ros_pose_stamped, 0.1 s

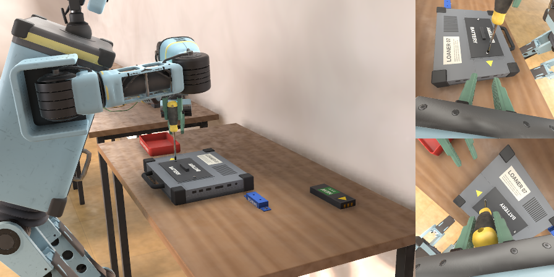R 360 151 201, -1 5 -100, 95 -32 -2, 33. L 383 277 118, -13 -75 -64, -99 17 0, 30. Base. Camera 173 -1448 584, 18 94 -28, 98 -20 -5
right_pose: {position: {x: 0.3603, y: 0.1510, z: 0.2010}, orientation: {x: -0.812, y: -0.583, z: -0.011, w: 0.020}}
right_gripper: {position: 0.0329}
left_pose: {position: {x: 0.3830, y: 0.2772, z: 0.1182}, orientation: {x: 0.584, y: -0.694, z: 0.272, w: 0.322}}
left_gripper: {position: 0.0296}
base: {forward: 0.0000, left: 0.0000, turn_left: 0.000}

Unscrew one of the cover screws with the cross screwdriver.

right_pose: {position: {x: 0.3601, y: 0.1508, z: 0.1979}, orientation: {x: -0.647, y: -0.762, z: -0.010, w: 0.020}}
right_gripper: {position: 0.0002}
left_pose: {position: {x: 0.3833, y: 0.2773, z: 0.1183}, orientation: {x: 0.583, y: -0.694, z: 0.272, w: 0.322}}
